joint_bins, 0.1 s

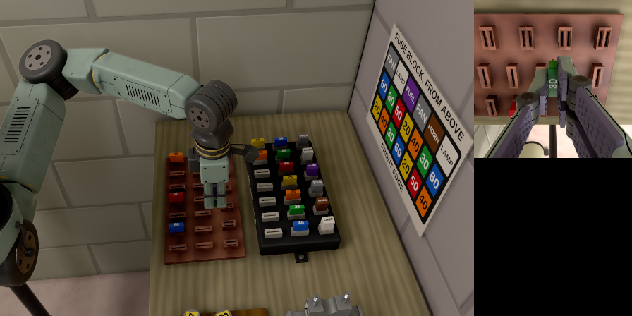R joints -85 107 75 118 67 95 -37, 598 150 95, 0 0 -100, 1 -100 0, 8. Torso joints 584. Base. Camera 587 -424 823, 7 68 -73, 100 -9 1

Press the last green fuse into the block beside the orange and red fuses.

133 128 131 114 131 130 137 0 128 128 128 128
